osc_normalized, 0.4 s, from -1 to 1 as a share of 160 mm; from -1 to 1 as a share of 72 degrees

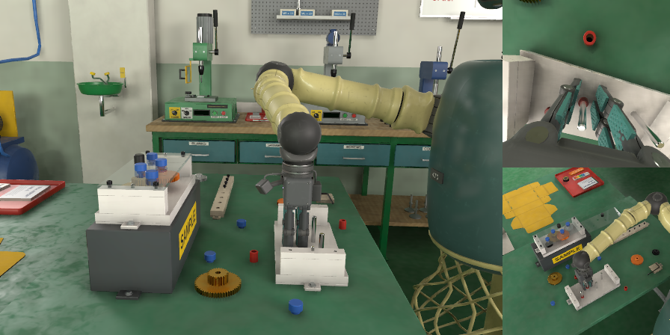R 590 169 890, 0 0 -100, -12 -99 0, 28. Base. Camera 761 1029 1271, -9 -97 -25, -100 8 2

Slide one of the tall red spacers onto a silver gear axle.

[0.291, 0.008, 0.196, 0.000, 0.003, -0.052, 0.28, 0.000, 0.000, 0.000]
